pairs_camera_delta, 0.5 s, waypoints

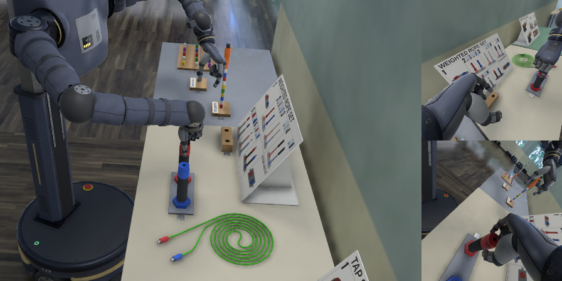R -84 21 1463, -9 81 58, -1 -58 81, 27, tips 15 18 124, 15 76 126, 6 44 74, -10 40 66, -22 39 60. L -10 -214 1642, -31 94 17, -86 -35 37, 32, tips 14 -14 124, 15 -79 126, 6 -43 74, -10 -40 66, -22 -39 60. Base. Camera 1024, 9 -81 -58

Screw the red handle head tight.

R: position x=+1 y=+0 z=-1 rotation rx=+5.6 ry=-48.8 rz=-34.9 grip=-1 thumb thumb_x=+0 thumb_y=+0 thumb_z=+0 index index_x=+0 index_y=+1 index_z=+0 middle middle_x=+0 middle_y=+0 middle_z=+0 ring ring_x=+0 ring_y=+0 ring_z=+0 little little_x=+1 little_y=+0 little_z=-1 | L: position x=+2 y=+1 z=+1 rotation rx=-0.1 ry=+0.0 rz=+0.0 grip=-1 thumb thumb_x=+0 thumb_y=+0 thumb_z=+0 index index_x=+0 index_y=+0 index_z=+0 middle middle_x=+0 middle_y=+0 middle_z=+0 ring ring_x=+0 ring_y=+0 ring_z=+0 little little_x=+0 little_y=-1 little_z=-1 | base forward=+0 left=+0 turn_left=+0.0
